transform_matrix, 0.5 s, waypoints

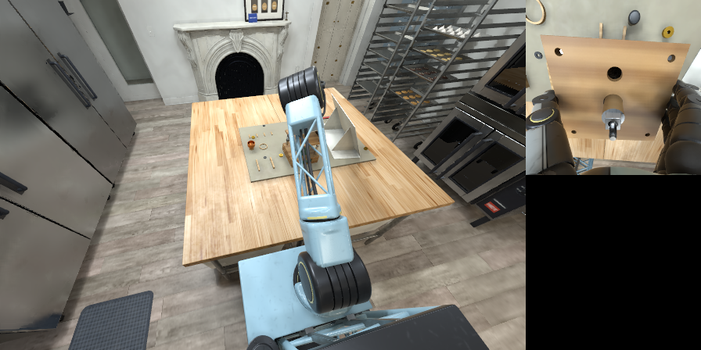R 839 -266 1085, 0 1 -100, 5 -100 -1, 152, tips 0 -102 170, 30 99 172, 0 99 172, -30 99 172. Base. Camera 15 186 1794, 62 -14 -77, -22 -98 0
matrix: 0.998 0.055 -0.003 0.839 0.055 -0.998 0.009 -0.266 -0.003 -0.009 -1.000 1.085; gripper: 0.152; thumb: 0.000 -0.102 0.170; index: 0.030 0.099 0.172; middle: 0.000 0.099 0.172; ring: -0.030 0.099 0.172
base: 0.000 0.000 0.000

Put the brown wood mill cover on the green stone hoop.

matrix: 0.998 0.055 -0.003 0.838 0.055 -0.998 0.008 -0.267 -0.003 -0.008 -1.000 1.073; thumb: 0.000 -0.076 0.180; index: 0.030 0.083 0.179; middle: 0.000 0.083 0.179; ring: -0.030 0.083 0.179
